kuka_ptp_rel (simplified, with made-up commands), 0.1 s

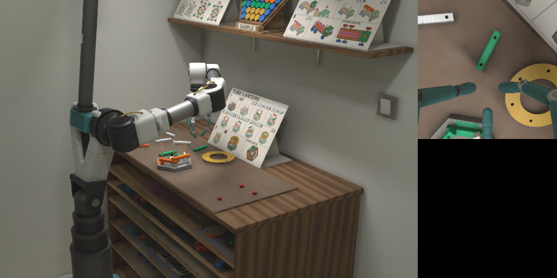R joints 108 8 -92 63 -80 95 -41, 612 86 107, -1 -1 -100, 11 -99 0, 37, tips 0 -25 199, 21 13 200, -22 13 199. Torso joints 247. Base. Camera -832 -1754 863, 60 73 -32, 77 -64 0

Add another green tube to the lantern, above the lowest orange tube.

PTP_REL {A1 -1.13, A2 -1.73, A3 -0.50, A4 -3.51, A5 -0.52, A6 -0.82, A7 -2.55}
GRIP(37.4)
